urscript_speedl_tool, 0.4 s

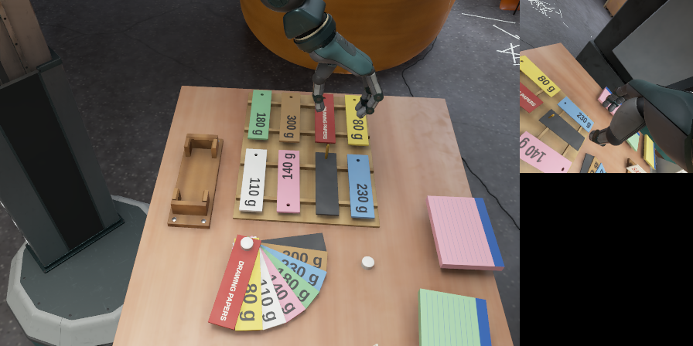R 142 547 617, -3 99 -12, 100 3 -6, 53, tips 15 13 124, 21 80 125, 4 81 125. Base. Camera 1583, 1 76 65, 100 -1 0

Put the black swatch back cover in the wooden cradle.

speedl(in_tool([0.012, 0.003, 0.094, 0.00, 0.00, 0.00]), a=5)
rq_move(116)
set_thumb([0.000, 0.000, 0.000])
set_index([0.000, 0.000, 0.000])
set_middle([0.000, 0.000, 0.000])
set_base([0.000, 0.000, 0.000])
